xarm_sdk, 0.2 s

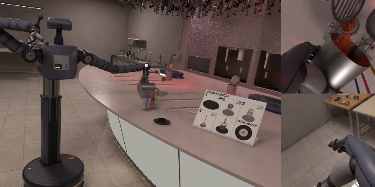R 448 -235 487, 71 43 -56, 48 -87 -7, 96, tips 15 -12 123, 21 106 124, 4 106 125, -13 107 122, -28 104 102. L 367 690 157, 72 -52 -47, 46 -16 88, 81, tips 18 8 124, 20 -87 125, 4 -88 127, -13 -90 122, -28 -87 109. Base. Camera 1885 -647 584, -74 63 -23, 62 78 10
right.set_servo_cartesian([448.0, -234.8, 487.3, -173.4, -55.5, 23.5])
right.set_gripper_position(850)
right.move_thumb(14.9, -12.0, 123.1)
right.move_index(21.1, 105.6, 124.2)
right.move_middle(3.9, 106.3, 125.3)
right.move_ring(-12.5, 106.7, 121.6)
right.move_little(-28.1, 104.4, 102.2)
left.set_servo_cartesian([367.0, 690.2, 156.5, 118.2, 6.8, 57.8])
left.set_gripper_position(717)
left.move_thumb(18.3, 8.3, 123.8)
left.move_index(20.3, -87.2, 125.4)
left.move_middle(3.8, -88.2, 126.6)
left.move_ring(-12.6, -89.6, 122.1)
left.move_little(-28.1, -87.1, 109.4)
base.move(0.0, 0.0, 0.0)

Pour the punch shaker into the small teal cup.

right.set_servo_cartesian([447.3, -236.2, 487.3, -173.3, -55.6, 23.4])
left.set_servo_cartesian([366.3, 689.9, 160.3, 117.9, 6.7, 57.8])
left.set_gripper_position(584)
left.move_thumb(16.5, -37.0, 125.3)
left.move_index(20.1, -52.7, 119.5)
left.move_middle(4.3, -65.3, 122.3)
left.move_ring(-12.0, -84.5, 122.1)
left.move_little(-27.5, -85.9, 109.6)
base.move(-0.1, 0.0, 0.0)
